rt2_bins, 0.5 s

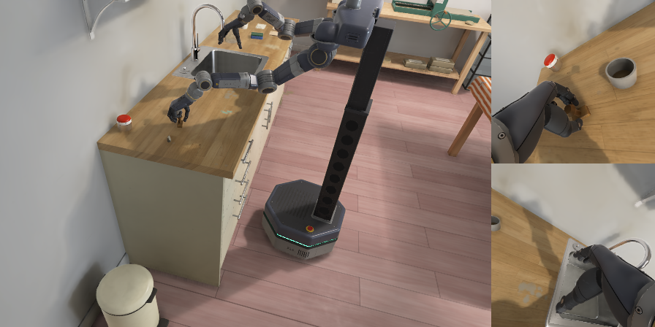R 592 12 1183, 0 0 -100, 100 0 0, 96, tips 15 -12 123, 21 106 124, 4 106 125, -13 107 122, -28 104 102. L 637 440 945, 0 0 -100, -86 -50 0, 28, tips 15 -25 124, 24 -68 125, 6 -68 125, -10 -40 67, -21 -39 59. Camera -134 1570 1805, 27 -72 -64, -91 -40 7

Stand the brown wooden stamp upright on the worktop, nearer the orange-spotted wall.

0 128 128 128 128 128 128 0 128 128 128 128 128 128 128 128 128 128 128 128 128 128 128 128 128 128 128 128 128 224 128 124 128 128 135 128 128 135 128 128 128 127 128 128 128
